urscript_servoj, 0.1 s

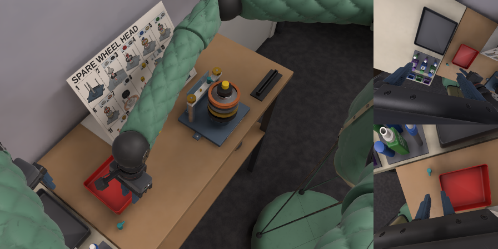R joints 82 -8 -99 84 -101 69 15, 620 412 954, 4 20 -98, 98 -18 0, 25. L joints -30 118 20 101 111 -73 20, 709 594 1185, 0 0 -100, 0 -100 0, 110. Torso joints 775. Camera 298 659 1903, 26 -47 -84, -88 -47 -1
servoj([1.4304, -0.1371, -1.7290, 1.4739, -1.7588, 1.2114, 0.2543]) # right
rq_move(196) # right
servoj([-0.5258, 2.0522, 0.3437, 1.7650, 1.9394, -1.2737, 0.3471]) # left
rq_move(0) # left
set_torso([0.775])

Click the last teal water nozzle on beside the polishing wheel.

servoj([1.3904, -0.2155, -1.7260, 1.3421, -1.7336, 1.1652, 0.0198]) # right
servoj([-0.5258, 2.0530, 0.3442, 1.7661, 1.9397, -1.2735, 0.3484]) # left
